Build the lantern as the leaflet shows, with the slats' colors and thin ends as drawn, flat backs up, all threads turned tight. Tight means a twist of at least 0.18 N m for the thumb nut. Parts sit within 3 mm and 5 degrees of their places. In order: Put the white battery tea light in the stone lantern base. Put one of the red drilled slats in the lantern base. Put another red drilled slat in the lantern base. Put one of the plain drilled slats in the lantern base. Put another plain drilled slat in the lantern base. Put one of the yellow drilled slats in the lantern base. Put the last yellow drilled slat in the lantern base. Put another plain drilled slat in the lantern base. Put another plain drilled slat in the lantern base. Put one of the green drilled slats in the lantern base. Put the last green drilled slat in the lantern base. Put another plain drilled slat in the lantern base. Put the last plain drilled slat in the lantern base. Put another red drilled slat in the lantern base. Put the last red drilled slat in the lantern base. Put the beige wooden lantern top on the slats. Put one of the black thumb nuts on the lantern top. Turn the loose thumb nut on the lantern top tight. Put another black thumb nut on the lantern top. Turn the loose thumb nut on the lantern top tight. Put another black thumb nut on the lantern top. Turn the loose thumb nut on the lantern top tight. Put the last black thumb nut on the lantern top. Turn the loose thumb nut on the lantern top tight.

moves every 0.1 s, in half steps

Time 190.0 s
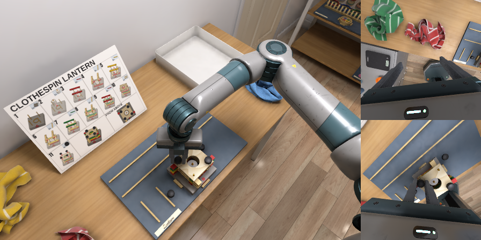C556 R504699342500600500599500487026e573631393 L433652239500600500537500593128e474597165

R503498497500608497500
R503498497499564498500
hold
hold
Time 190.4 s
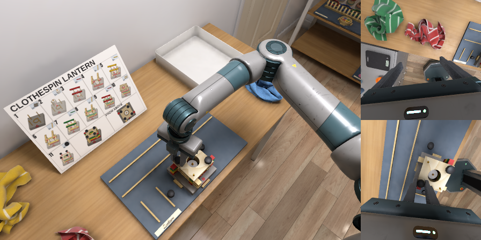C556 R504699342500600500582500443026e573630393 L433652239500600500537500593128e474597165

hold
R503498497500452500510
R503498497500406500508
R502498499500368500500
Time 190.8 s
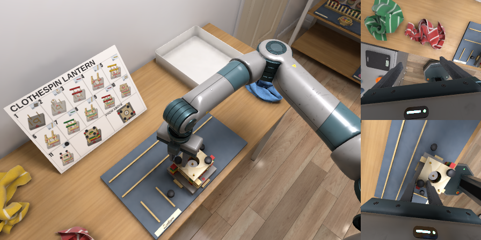C556 R505699342500600500588500453036e573631393 L433652239500600500537500593128e474597165

R502498499500356500500e493496498
R502498499498354501500
R502496499498352501500
R502498499498354501500
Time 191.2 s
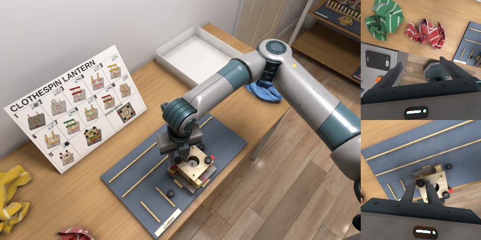C556 R504699342500600499590500543034e573630393 L433652239500600500537500593128e474597165

R502498499500354500500
R502498499500354500500e492498496
R502498499500352500500
R502498499498352501500
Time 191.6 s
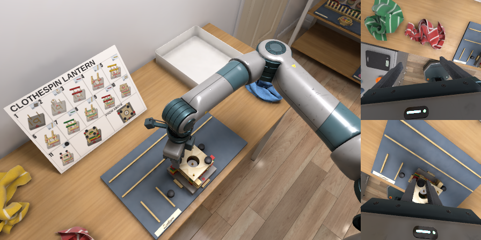C556 R504699342501600500526500597034e573630393 L433652239500600500537500593128e474597165

R502498499498352501500
R503498500498354501500e497498500
R503498500498354501500
R502498499498354501500
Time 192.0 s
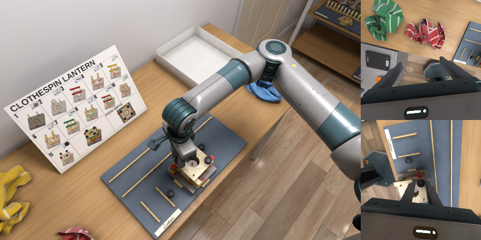C556 R504699342501600500444501583034e573630393 L433652239500600500537500593128e474597165

R502498499498354501500
R502498499498354501500
R502498499500354500500e497498500
R502498499500352500500
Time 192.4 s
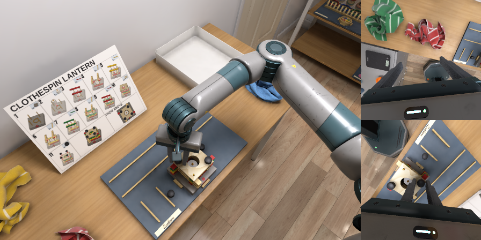C556 R504699342501600499401501512034e573631393 L433652239500600500537500593128e474597165

R502498499501352502500
R502498499498352501500
R502498499498354501500e496500498
R502498499498354501500
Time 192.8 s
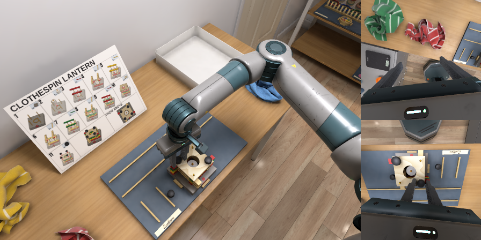C556 R504699342501600499427500432034e573631393 L433652239500600500537500593128e474597165

R502498499501354502500
R503498497501354502500
R502498499500360500500e497500500
R502498499500392500500
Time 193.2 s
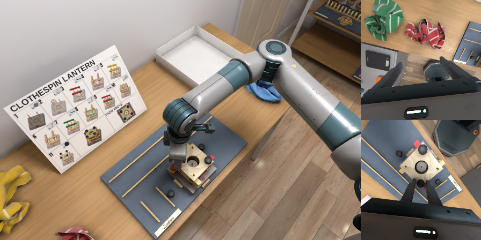C556 R504699342500600500502500400034e573631393 L433652239500600500537500593128e474597165

R502500499500440500466
R502500499500516500500
R503500500500580500500
R503500500500624500500e496500498
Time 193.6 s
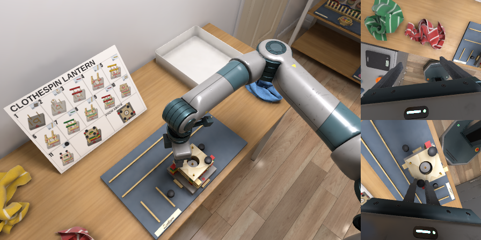C556 R504699342500600500511500401026e573630393 L433652239500600500537500593128e474597165

R503500500500640500500
R503500500502644499500
R502500499502644499500
R502500499502642499500
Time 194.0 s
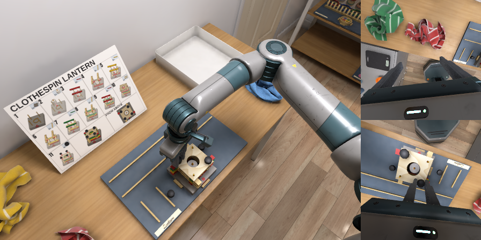C556 R504699342500600500434500424026e573630393 L433652239500600500537500593128e474597165

R503500497502642499500e492498496
R504500499502642499500
R504500499502644499500
R504498499500644497500
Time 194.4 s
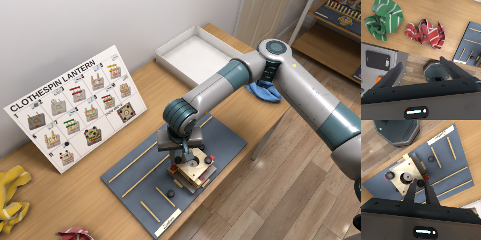C556 R504699342500600500401500487026e573630393 L433652239500600500537500593128e474597165

R504498499499644498500
R504498499499644498500e496498498
R503498497499644498500
R503498497500644497500
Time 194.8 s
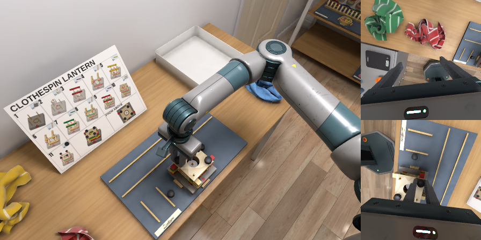C556 R504699342500600500432500573026e573630393 L433652239500600500537500593128e474597165

R503498497500640497500
R503498497500620497500
R502498499500596500500
R502498499500566500500
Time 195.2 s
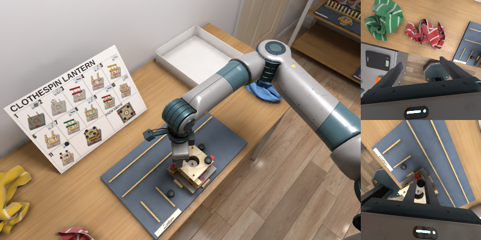C556 R504699342501600500497500600026e573631393 L433652239500600500537500593128e474597165

R503498500500544500500
R503498500500532500500e496496498
R503498500500526500500
R503498497500526500500
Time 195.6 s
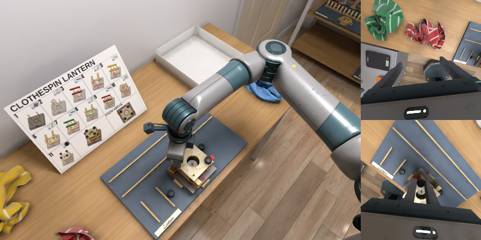C556 R504699342500600499519501598026e573630393 L433652239500600500537500593128e474597165

R502498499500494500500
hold
hold
hold
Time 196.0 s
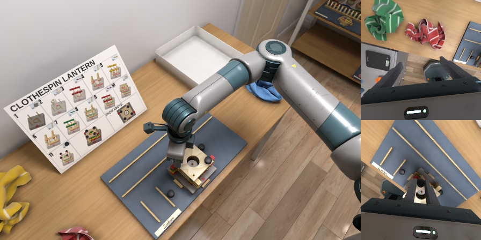C556 R504699342501600499518501598026e573630393 L433652239500600500537500593128e474597165

hold
R502498499500498500510
hold
hold
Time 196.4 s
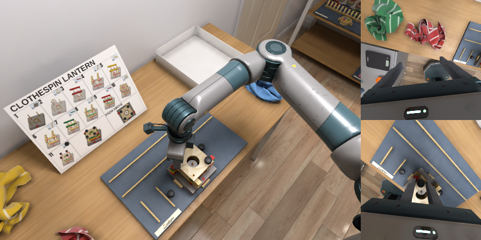C556 R504699342501600499517501599036e573631393 L433652239500600500537500593128e474597165

hold
R502490499
R502474499
R504456502500498500500
R508450504500490500500
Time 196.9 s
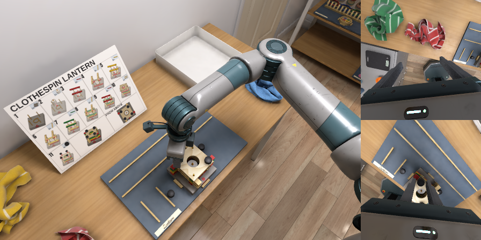C556 R504696342501600499516501599036e573629393 L433652239500600500537500593128e474597165

R517458514501474502500
R534474532501442502500
R550488552500412500500
R563496565500390500500
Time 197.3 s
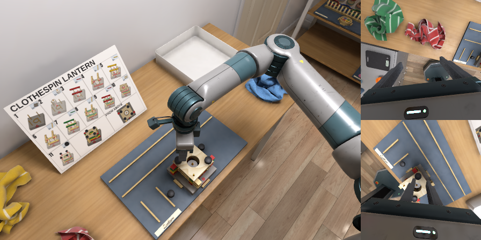C556 R509691347500600500489500599036e579627395 L433652239500600500537500593128e474597165

R568502571498380501500
R570514572498376501500e588508526
R567532569500376500500
R562564563502386499500
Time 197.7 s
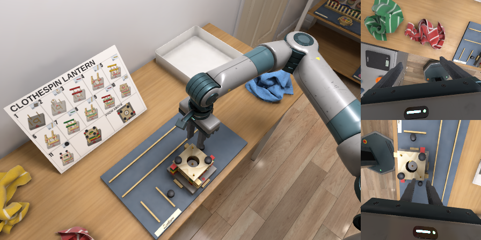C556 R520693359500600499427500568036e595629400 L433652239500600500537500593128e474597165

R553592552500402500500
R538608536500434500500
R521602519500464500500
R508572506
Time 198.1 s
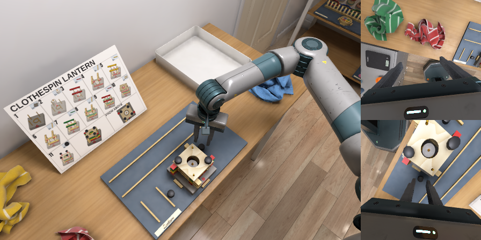C556 R527710366500600499404500529036e604635402 L433652239500600500537500593128e474597165

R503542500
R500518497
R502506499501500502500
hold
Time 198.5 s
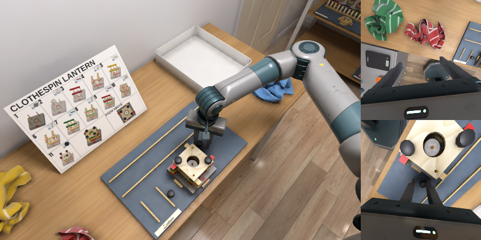C556 R527715367500600499404500528036e604638402 L433652239500600500537500593128e474597165

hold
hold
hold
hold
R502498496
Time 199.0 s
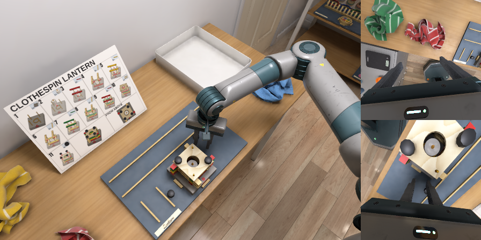C556 R527715367500600500404500528036e604638402 L433652239500600500537500593128e474597165

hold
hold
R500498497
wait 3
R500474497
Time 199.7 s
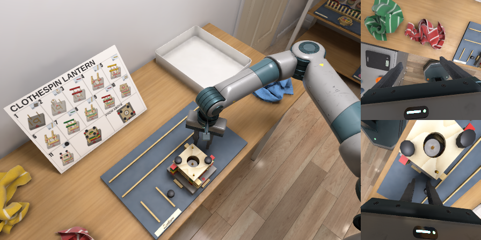C556 R527715367500600500404500528036e604638402 L433652239500600500537500593128e474597165

R499446493500496500500
R488400479500480500500e476458499 Le498500507
R473370455500456500500
R451376418500422500500
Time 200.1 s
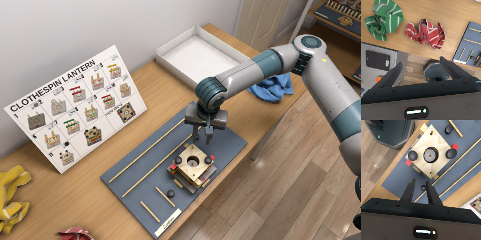C556 R524699362499600499401500513036e602632402 L433652239500600500537500593128e474597165

R434408388502392499500
R422452367502372499500
R416480360500364500500e345488443
R416500357500362500500
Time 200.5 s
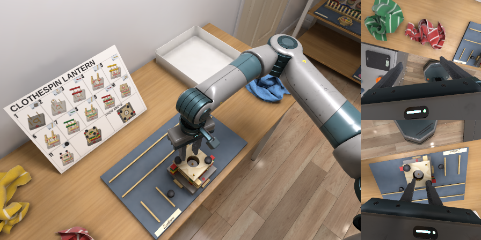C556 R511691341500600500417500444036e580628396 L433652239500600500537500593128e474597165

R418516363500366500500
R432548382500386503500
R449582410498412501500
R471608446498448501500
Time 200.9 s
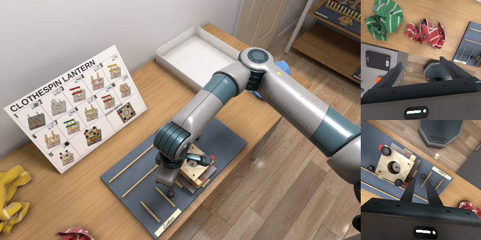C556 R500697323500600500463500407036e559631385 L433652239500600500537500593128e474597165

R488614476
R498590494500492503500
R503558500
R503528500
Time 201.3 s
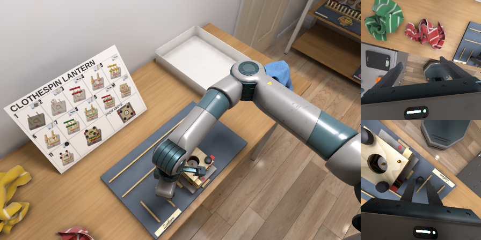C556 R498714320500600500474500403036e556641382 L433652239500600500537500593128e474597165

hold
hold
hold
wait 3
R503498500
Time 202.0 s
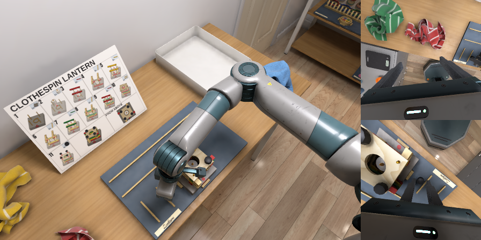C556 R498715320500600500474500403036e556642382 L433652239500600500537500593128e474597165

hold
R503500503
hold
hold
R502498499
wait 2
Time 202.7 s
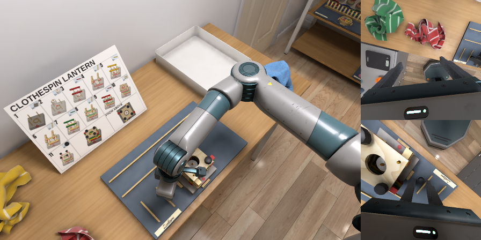C556 R498715321500600500474500403036e557642383 L433652239500600500537500593128e474597165

R503504500500502500500
R504512499
R504518499
R502518499e496506495
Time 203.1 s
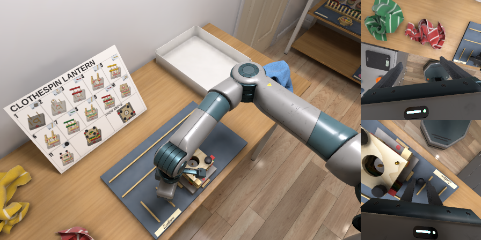C556 R499718320500600500473500404036e557643382 L433652239500600500537500593128e474597165

R502514499
R502508499500500500464
hold
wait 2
R503496500
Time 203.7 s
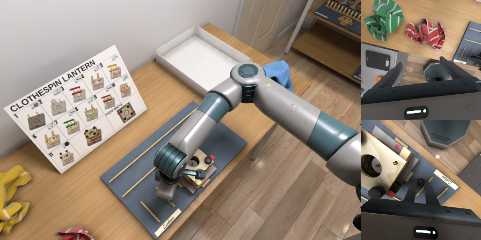C556 R499719320500600500473500404025e557643382 L433652239500600500537500593128e474597165

R503482500
R504458502500498500500
R512412505500486500500
R527374511500466500500
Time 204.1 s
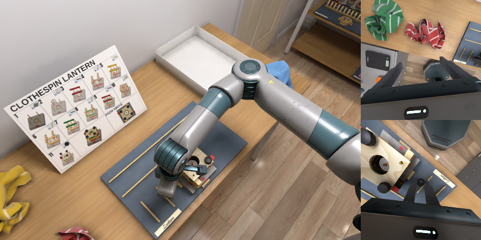C556 R499713321500600500475500403025e557640383 L433652239500600500537500593128e474597165

R555360522500432500500
R578376535502404499500
R588418541502392499500
R584458540500398497500e571478540
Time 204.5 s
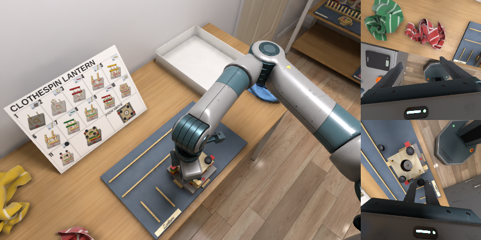C556 R511692326499600500529500404025e566629389 L433652239500600500537500593128e474597165

R561490527500426497500
R537504516500456497500
R515508506
R506508501
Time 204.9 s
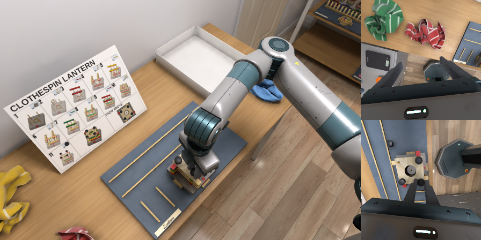C556 R517692330500600500553500415025e573628393 L433652239500600500537500593128e474597165

R502506499500498500500
R503504497
hold
hold
hold
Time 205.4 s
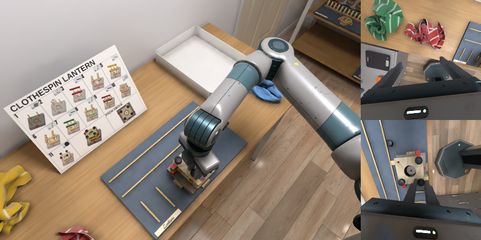C556 R517693329500600500553500415025e573629393 L433652239500600500537500593128e474597165

R503500500
R503504500
R503508500
R502512499
R502512499
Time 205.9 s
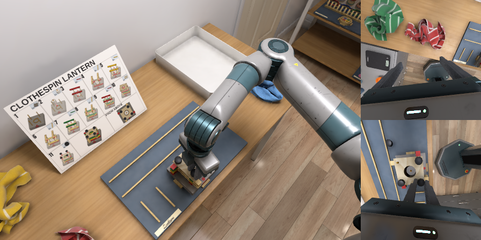C556 R517694330500600500553500415025e574630393 L433652239500600500537500593128e474597165

R502512499
R502510499
R502506499500508500500
R502502499500546500500
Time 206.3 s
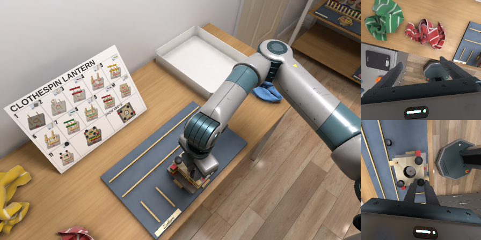C556 R517696330500600500553500415025e574631393 L433652239500600500537500593128e474597165

R502500499500590500500
R502500499500624500500e497498500
R502500499500638500500
R503500500500642500500
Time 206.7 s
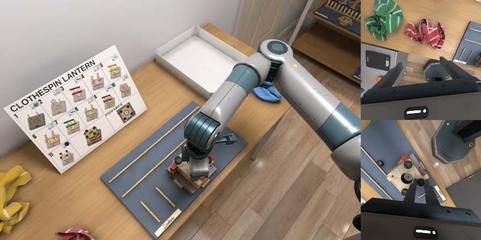C556 R517696330500600500495500400025e574631393 L433652239500600500537500593128e474597165

R503500500500642500500
R503500500500642500500
R502500499502642499500e494498499
R502500499502642499500
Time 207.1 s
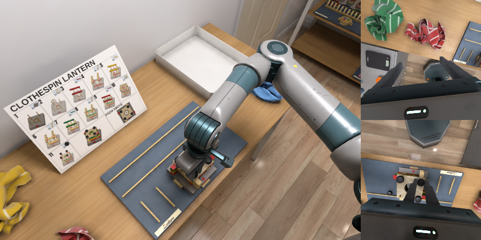C556 R517696330500600500423500436025e574631393 L433652239500600500537500593128e474597165

R502500499500642500500
R502500499500642500500
R503500500500642500500
R503500500500642500500e500500500
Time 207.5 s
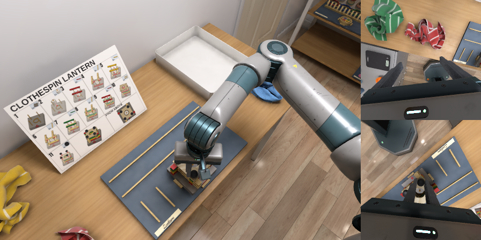C556 R517696330500600500401500514025e574631393 L433652239500600500537500593128e474597165

R503500500500642500500
R502500499500642500500
R502500499500644500500e496500498
R502500499500644500500
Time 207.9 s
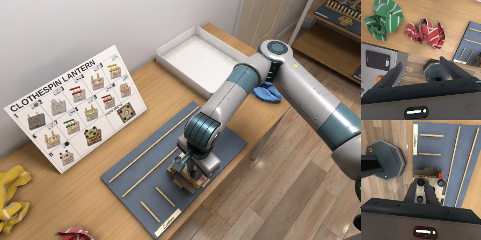C556 R517696330500600500435500576025e574631393 L433652239500600500537500593128e474597165

R502500499500642500500
R502500499500642500500
R503500500500642500500e495498497
R503500500500642500500
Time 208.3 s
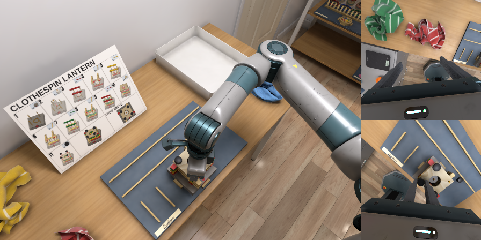C556 R517697330500600500523500597025e574631393 L433652239500600500537500593128e474597165

R503500500500642500500
R502500499500642500500
R502500499500642500500e496500498
R502500499500642500500
